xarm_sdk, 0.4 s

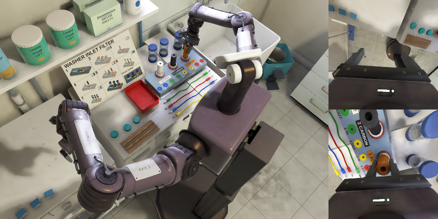R 520 -508 122, 6 17 -98, 93 -37 0, 34. L 438 367 326, 0 0 -100, 0 -100 0, 110. Base. Camera -34 510 1320, 28 -43 -86, -79 -61 5
right.set_servo_cartesian([520.0, -508.2, 121.5, -179.9, -10.3, 68.0])
right.set_gripper_position(264)
left.set_servo_cartesian([438.2, 366.5, 326.2, -179.9, 0.1, 0.0])
left.set_gripper_position(850)
base.move(0.0, 0.0, 0.0)

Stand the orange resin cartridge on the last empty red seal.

right.set_servo_cartesian([519.2, -506.7, 104.3, -180.0, -10.2, 68.0])
right.set_gripper_position(192)
left.set_servo_cartesian([436.9, 368.6, 326.0, -180.0, 0.2, 0.0])
base.move(-0.1, 0.0, 0.0)
